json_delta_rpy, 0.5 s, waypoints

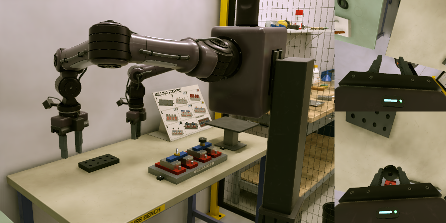R 583 -107 1002, 1 0 -100, 19 -98 0, 40. L 462 392 1108, 0 0 -100, 0 -100 0, 48. Base. Camera -318 1093 1500, 51 -83 -25, -85 -53 1

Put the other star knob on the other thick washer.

{"right": {"position": {"x": -33.1, "y": -7.9, "z": 23.3}, "rotation": {"roll": -0.2, "pitch": 0.3, "yaw": 52.2}, "grip": 0.28}, "left": {"position": {"x": 0.1, "y": 0.1, "z": 0.1}}, "base": {"forward": 0.0, "left": -0.1, "turn_left": 0.0}}
